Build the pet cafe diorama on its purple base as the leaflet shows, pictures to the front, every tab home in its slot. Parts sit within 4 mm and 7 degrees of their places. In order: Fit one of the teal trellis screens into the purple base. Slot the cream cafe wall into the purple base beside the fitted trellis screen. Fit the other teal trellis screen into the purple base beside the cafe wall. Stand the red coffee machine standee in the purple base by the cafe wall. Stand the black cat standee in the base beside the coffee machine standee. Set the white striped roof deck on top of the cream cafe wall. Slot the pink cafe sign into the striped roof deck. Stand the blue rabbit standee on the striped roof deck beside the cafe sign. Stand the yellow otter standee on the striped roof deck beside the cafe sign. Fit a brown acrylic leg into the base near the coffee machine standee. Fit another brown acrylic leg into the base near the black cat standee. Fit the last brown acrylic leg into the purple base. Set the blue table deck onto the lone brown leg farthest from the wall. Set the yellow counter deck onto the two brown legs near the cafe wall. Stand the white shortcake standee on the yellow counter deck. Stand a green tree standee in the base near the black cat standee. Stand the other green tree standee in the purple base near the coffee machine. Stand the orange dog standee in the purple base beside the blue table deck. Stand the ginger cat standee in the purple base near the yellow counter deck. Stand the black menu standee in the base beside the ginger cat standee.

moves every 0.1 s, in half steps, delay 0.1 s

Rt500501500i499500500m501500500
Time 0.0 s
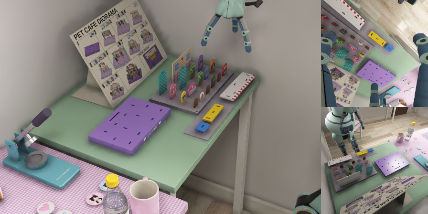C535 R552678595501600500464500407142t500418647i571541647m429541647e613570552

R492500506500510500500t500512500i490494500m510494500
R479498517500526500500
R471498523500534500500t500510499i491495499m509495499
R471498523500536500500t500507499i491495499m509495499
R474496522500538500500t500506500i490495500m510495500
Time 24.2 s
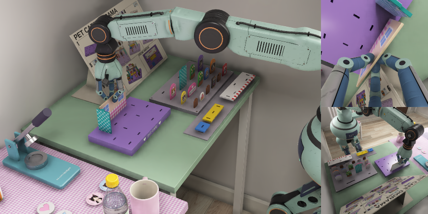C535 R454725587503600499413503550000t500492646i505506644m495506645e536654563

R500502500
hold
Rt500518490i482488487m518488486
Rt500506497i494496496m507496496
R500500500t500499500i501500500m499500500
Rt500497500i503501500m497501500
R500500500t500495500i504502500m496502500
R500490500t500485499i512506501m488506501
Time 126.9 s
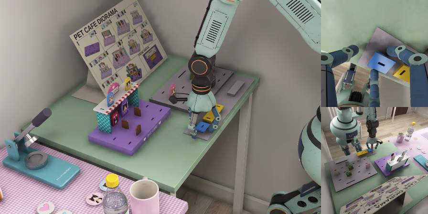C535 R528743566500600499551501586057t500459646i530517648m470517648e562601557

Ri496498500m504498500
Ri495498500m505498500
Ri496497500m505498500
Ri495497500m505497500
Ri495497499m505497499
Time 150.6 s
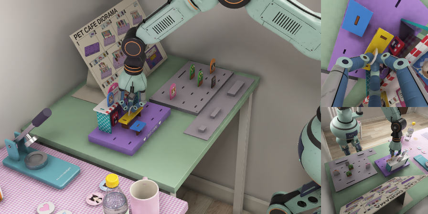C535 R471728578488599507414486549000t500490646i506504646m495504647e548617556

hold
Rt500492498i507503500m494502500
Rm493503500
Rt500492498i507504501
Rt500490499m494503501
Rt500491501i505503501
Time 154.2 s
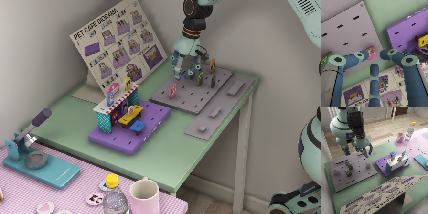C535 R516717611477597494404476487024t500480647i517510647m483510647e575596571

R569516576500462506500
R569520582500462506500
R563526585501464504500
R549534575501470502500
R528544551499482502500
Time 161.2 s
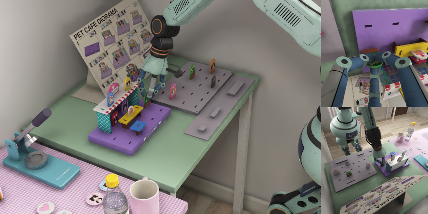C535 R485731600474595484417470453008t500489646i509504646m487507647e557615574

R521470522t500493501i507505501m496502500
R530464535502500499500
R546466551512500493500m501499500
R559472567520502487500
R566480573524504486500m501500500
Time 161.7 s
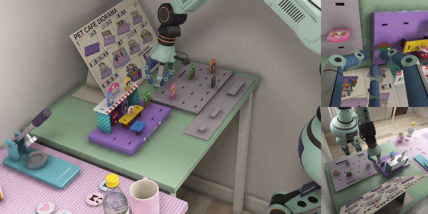C535 R494723609477597490416475452024t500480647i517510647m482510647e563609575

R568486578527504484500
R570492578528504480500
R570498580528506480500
R568506578529504483500
R568510578527504482500
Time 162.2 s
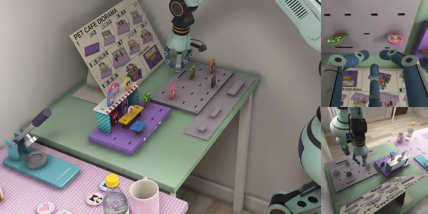C535 R513720631492599514412500452024t500480647i517510647m483510647e569605577

R563520574525504484500
R555532566522504487500
R536542545
R516544525505500497500
R505540512
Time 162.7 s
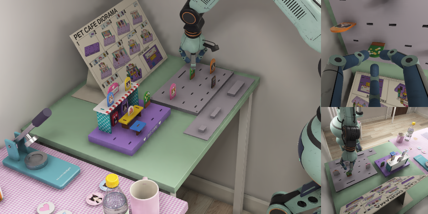C535 R527728648503595530412517456024t500480647i517510647m483510647e569608582

R500530506
R499518502
hold
hold
hold
R499502502t500505500i495498500m504497500
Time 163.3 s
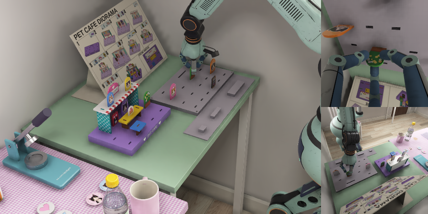C535 R527733649503595531412517456024t500480647i517510647m483510647e567612585

R499504504
Rt500505500i495497500m505497500
Rt500505500i495497500m505497500
Rt500505500i495497500m505497500
Rt500505500i495497500m505497500
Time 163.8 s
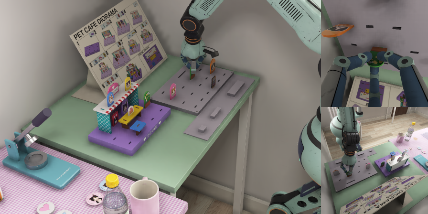C535 R527734649503595531412517455010t500487647i511507647m488507647e567612585

Rt500505500i495497500m501500500
Rt500506500i494497499m501500499
Rt500506499
Rt500508495i488494492m514492492
Rt500516489i479488483m525486483
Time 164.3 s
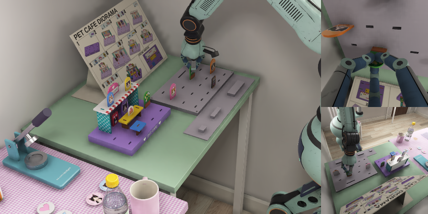C535 R527734649503595531412517455003t500493648i507504648m488507648e567612585

Rt500521484i472484475m532482475
Rm530483476
hold
R499498502t500520486m529483477
R499490502
R500478500i473486477
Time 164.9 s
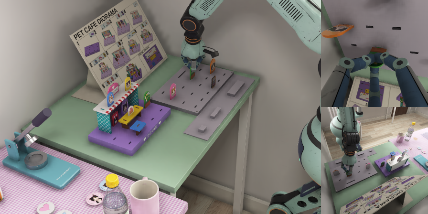C535 R527734649503595531412517455000t500494645i506502646m491505647e567612585

R499460496
R495446486
R485440461
R474440435
R464450418
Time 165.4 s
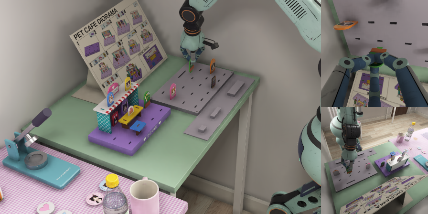C535 R526722646503595531412517455000t500494645i506502646m491505646e570605580

R456464408
R450476406
R448484408
R446490407
R443492409
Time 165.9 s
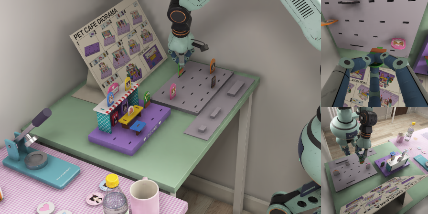C535 R512713619503595532412518456000t500494645i506502646m491505646e568598564

R439494408
R439498408
R439502410
R437504409
R437504411498498499500
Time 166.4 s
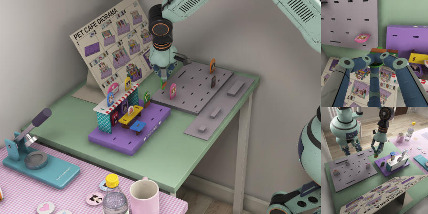C535 R498712597503595532412518456000t500494645i506502646m491505646e563601556

R436506413
R434508414
R433510416
R431512418
R430514420
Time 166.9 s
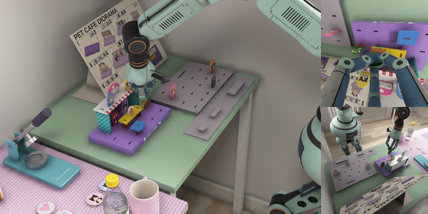C535 R480714573504595531413518455000t500494645i506502646m491505646e552609547

R428518421
R430524430
R442532452
R458538472
R477538494
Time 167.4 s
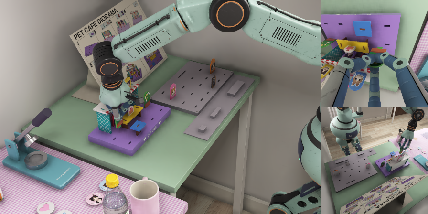C535 R462719554504595531413519455000t500494645i506502646m491505646e540627537

R495532505
R502518507
hold
hold
hold
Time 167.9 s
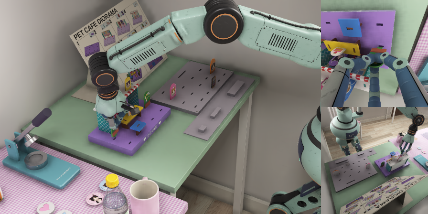C535 R459726554503595531413518455000t500494645i506502646m491505646e537633537

R497502503497500503500
R497504505493502504500
R498508506
R499510502
R499510498
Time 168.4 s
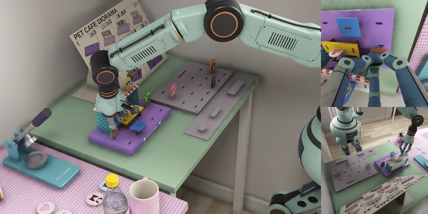C535 R459727555502596528412515455000t500494645i506502646m491505646e538633538

R499508498
R500508500
R500508500
R500512500
R500514500
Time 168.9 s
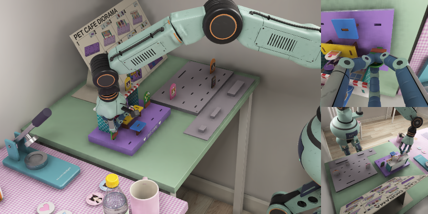C535 R459730554502596528412515455000t500494645i506502646m491505646e537634538

R500510500
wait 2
Rt500511494i485492490m516491490
R500500500t500501500i499500500m501500500
Rt500498500i502501500m498501500
R500500500t500496500i503502500m497502500
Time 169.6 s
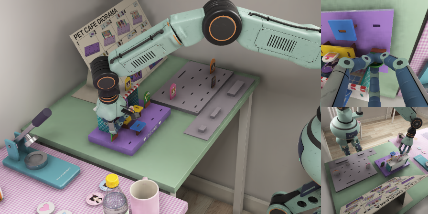C535 R459731554502596528412515455001t500493646i506502646m490506647e537635538

R499492496t500490500i509506500m492504499
R497480487t500490500i509506500m492505499
R495464478m495503499
R500450477500502500500i504503500m499501500
R522436493498508501500
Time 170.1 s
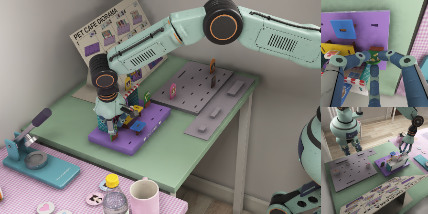C535 R458727552502596528412515455022t500482646i515508646m482510646e537633537

R547432517495514503500t500499501
R565440542495518503500
R573460562496520501500
R574476573496520501500
R571488575496520501500
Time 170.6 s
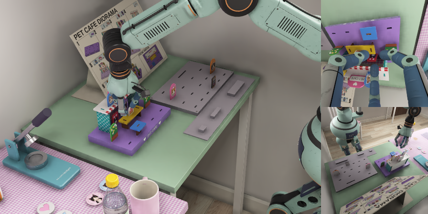C535 R473711560503597525406511468024t500480647i517510646m483510646e551611544

R572492579495522503500
R571496583493522502500
R569498582493522502500
R567502582495522503500
R569504584495524503500
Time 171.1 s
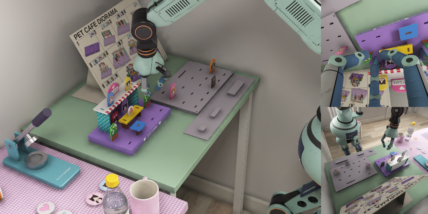C535 R490710579504598519401507485024t500480647i517510646m483510646e560602552

R569506584495524503500
R565508583496524501500
R564510585495524503500
R564512585495522503500
R564512587495522503500
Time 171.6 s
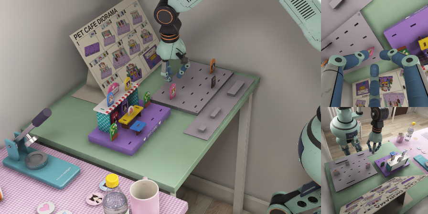C535 R508712602505599513400504507024t500480647i517510646m483510646e568598562

R562514587495524503500
R560516586495522503500
R562516589495522503500
R562518589495522503500
R559520590496522501500
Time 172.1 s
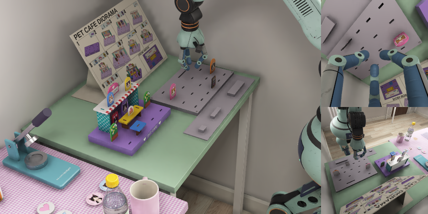C535 R525715625503600506404502528024t500480647i517510646m483510646e573599574

R555520589496520501500
R555524589497520503500
R555526589497518503500
R548530585498516501500
R537534578498514501500
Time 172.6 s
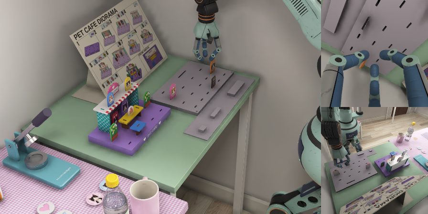C535 R540721649502600501411501545024t500480647i517510646m483510646e577607590

R522540551
R510542525
R502538509
R499528502
R500516500
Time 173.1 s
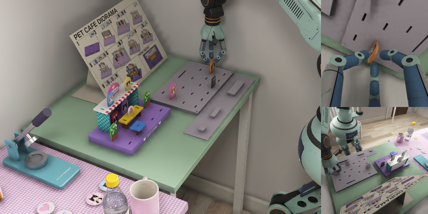C535 R546732661501600499414501551024t500480647i517510646m483510646e578617600

hold
hold
hold
R501500498t500506499i496498500m504498500
R503502497
Rt500505500m504498500
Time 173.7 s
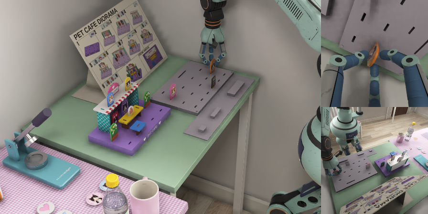C535 R546734661501600500414501551022t500481647i517509646m483510646e578618600

Rt500504500i496498500m504497500
Rt500504500i496498500m504498500
Rt500505500i496498500m504497500
Rt500504500i496498500m504497500
Rt500499500i500499500m504497500
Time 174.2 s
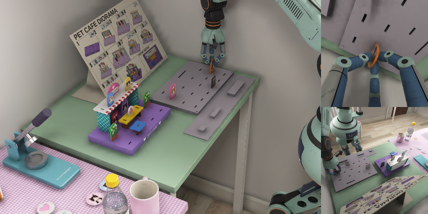C535 R546734661501600500414501551009t500489647i511507647m489507647e578618600

Ri501500500m505497500
R500500500m506496499
Rt500511495i489493494m510494493
Rt500520489i478487485m518489485
Rt500526484i473484478m524484478
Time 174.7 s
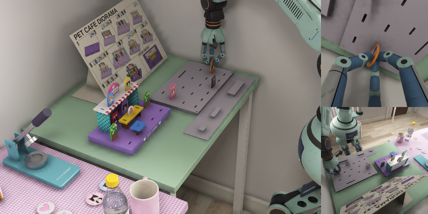C535 R546734661501600500414501551004t500488647i509506646m494504647e578617600

Ri476485481m523484480
R500498500t500523486i476485480m522484480
R500490500t500522486m522483480
R500478500
R498462491
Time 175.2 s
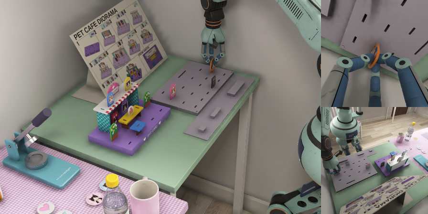C535 R546732661501600500414501551000t500491646i506505645m495505645e578616599

R493452478
R480446451
R467446429
R458452415
R455460412m521482480
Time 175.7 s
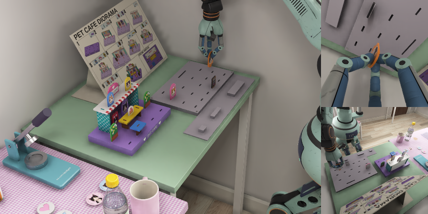C535 R542721651501600500414501551000t500491646i506505645m495505645e579607591

R450464408
R448468408
R447472410
R443474409
R441476410
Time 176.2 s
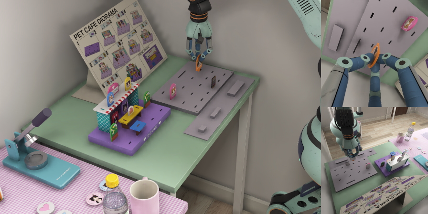C535 R529711627501600501414501551000t500491646i506505645m495505645e577597575

R441478410t501522486m520481480
R440480412
R438480411
R439482410
R438486411
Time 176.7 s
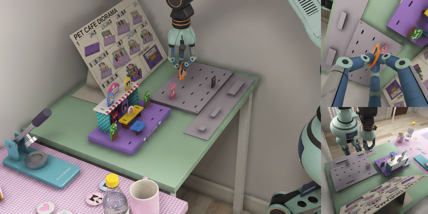C535 R513705602502600501414501551000t500491646i505505644m495504645e574594564

R434488412
R434492412
R434494414
R434498414t501522486m520480481
R431502416498498501500
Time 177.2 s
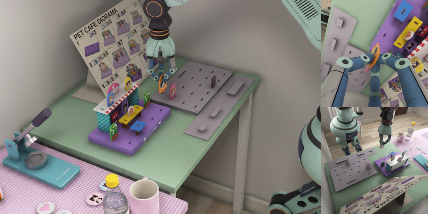C535 R494702576502600501414501551000t500491646i505505644m495504645e565598554

R431508418t501522486
R432520422t501522486m519480481
R431532426t501522486
R437552440t501523486
R446570453t501523486
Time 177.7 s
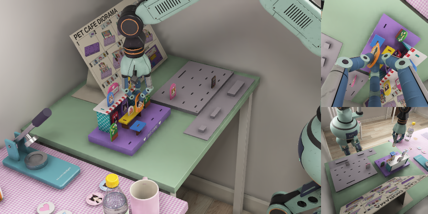C535 R477706557502600500413502550000t500491646i505505644m495504645e554607548

R465576474t501523486
R484570490t502523485m519480481
R496552499t502523485
R500538500t502523485
R501522502t502523485
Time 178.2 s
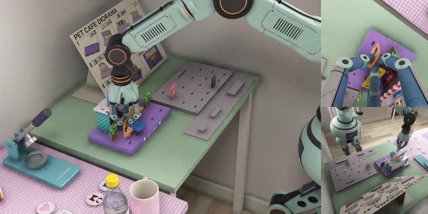C535 R469724550502600500413501550000t500491646i505505644m494504645e544620545

Rt502523485
Rt502523485
Rt502523485m519479481
R500500500500498500500t502523485
R501506498501490498500t502523485
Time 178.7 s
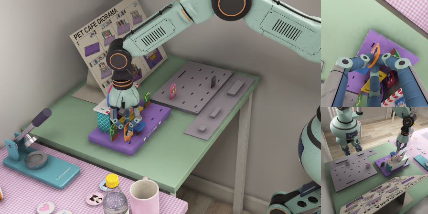C535 R469727550501600500413501550000t500491646i505505644m494504645e544621545

R501512496499484498500t502523485
R501512498t502523485m518480482
R500510500t502523485
R500508500t502523485
R500510500t502523485m518479482
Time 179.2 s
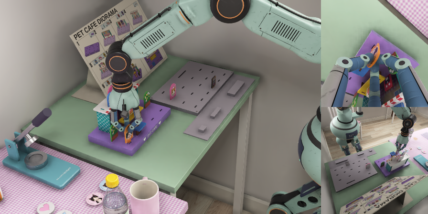C535 R469729550502600499410502543000t500490646i505505644m494504645e543623545

R500512500t502523485
R502518501t502523485
Rt502523485
R500518500t500522486m525485479
hold
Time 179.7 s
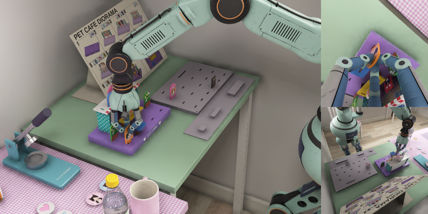C535 R469730550502600499410502543000t500491646i504505644m494504645e543623545

hold
R502504499
R502492499501498498500
R500488500501496498500
R498490499502494501500
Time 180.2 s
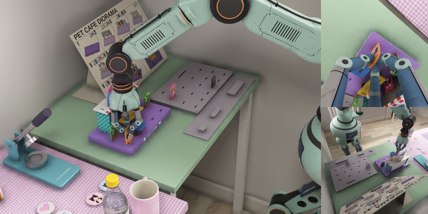C535 R469729550503600500410503543000t500491646i505505644m495504645e543623545

R500496500
hold
hold
hold
R500502500498502499500
R500504500
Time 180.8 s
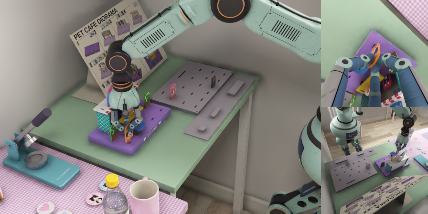C535 R469728550503600500408502540000t500491646i505505644m495504645e543622545

R500506500500502500500
R500508500
R500508500
R500510500
R500512500
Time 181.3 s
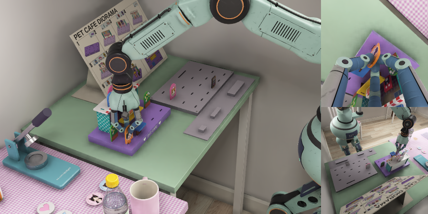C535 R469729550503600500409503542000t500491646i505505644m495504645e543623545

R500514500
R500510500
hold
hold
R500502500t500512494i488492492m513492491
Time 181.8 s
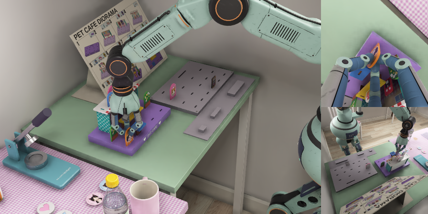C535 R469732550503600500409503542000t500491646i505505644m495504645e542624545

R500500500t500499500i499500500m501500500
Rt500498500i502501500m498501500
R500500500t500496500i503502500m497502500
R500490500t500492500i507503500m492504500
R499478502t500490500i508503501m491504500
R504466509t500494500i508502501
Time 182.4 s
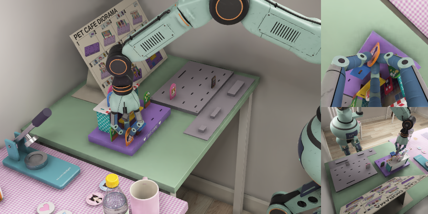C535 R469730550503600500409503542012t500484646i510508645m489508646e542624545

R511460521t500498500
R525464546500502500500i503501501m498501501
R538472570500504500500
R546480586500504500500
R546486591500504500500i501500500
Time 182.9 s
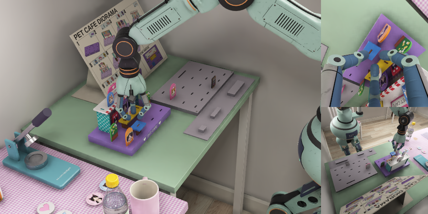C535 R475721561502600500410502543024t500480646i517510646m483510647e548616549

R546492591500504500500
R549496589500504500500
R549500589502504501500
R547502589502506501500
R547504589
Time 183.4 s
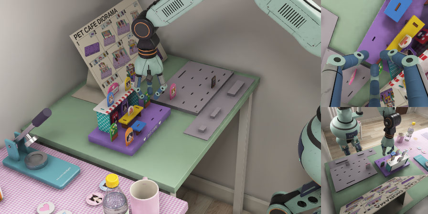C535 R489720586501600500412501547024t500480646i517510646m483510647e555610560

R549506589500504500500
R551510590500504500500
R547514587502504501500
R541524579502504499500
R536532567501504498500
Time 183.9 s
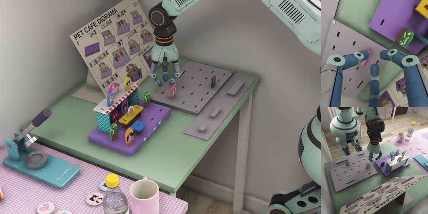C535 R501723610501600499414501550024t500480646i517510646m483510647e561609571

R522538543500502500500
R509542519
R501536502
R501528498
R500514500
